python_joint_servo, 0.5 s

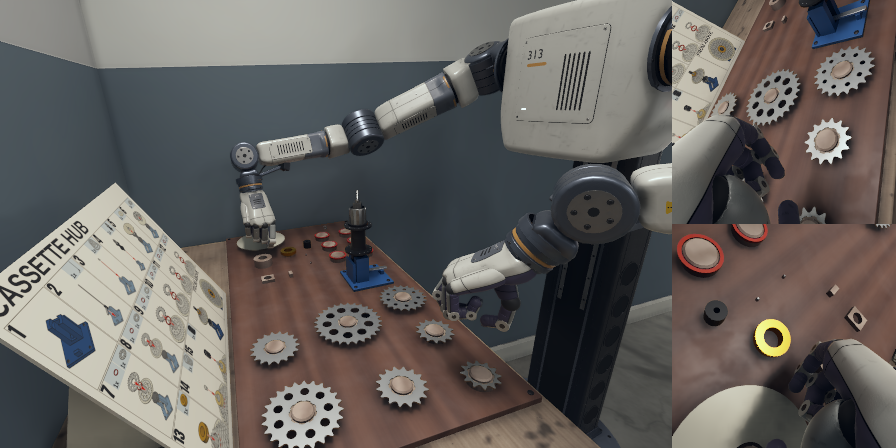R joints 59 31 -40 35 68 -89 -101, 629 -399 856, 2 -31 -95, -7 95 -31, 28, tips 16 18 106, 16 77 107, 6 44 74, -10 40 66, -22 39 60. L joints 57 61 -80 116 67 -43 1, 464 172 902, 0 0 -100, -58 82 0, 10, tips 17 -29 106, 18 -65 107, 6 -43 74, -10 -40 66, -22 -39 59. Torso joints 757. Base. Camera 790 477 1210, -37 -87 -34, -91 40 -5
right.servo_j([1.022, 0.540, -0.694, 0.615, 1.179, -1.546, -1.767])
right.gripper.move(0.028)
right.move_thumb(0.016, 0.018, 0.106)
right.move_index(0.016, 0.077, 0.107)
right.move_middle(0.006, 0.044, 0.074)
right.move_ring(-0.010, 0.040, 0.066)
right.move_little(-0.022, 0.039, 0.060)
left.servo_j([0.989, 1.070, -1.390, 2.025, 1.171, -0.749, 0.011])
left.gripper.move(0.010)
left.move_thumb(0.017, -0.029, 0.106)
left.move_index(0.018, -0.065, 0.107)
left.move_middle(0.006, -0.043, 0.074)
left.move_ring(-0.010, -0.040, 0.066)
left.move_little(-0.022, -0.039, 0.059)
torso.move(0.757)
base.move(0.000, 0.000, 0.000)

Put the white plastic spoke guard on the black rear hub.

right.servo_j([1.015, 0.522, -0.719, 0.590, 1.136, -1.497, -1.770])
right.gripper.move(0.027)
right.move_thumb(0.016, 0.017, 0.106)
right.move_index(0.016, 0.077, 0.108)
right.move_little(-0.021, 0.039, 0.060)
left.move_middle(0.006, -0.043, 0.073)
left.move_ring(-0.010, -0.040, 0.065)
left.move_little(-0.021, -0.039, 0.059)
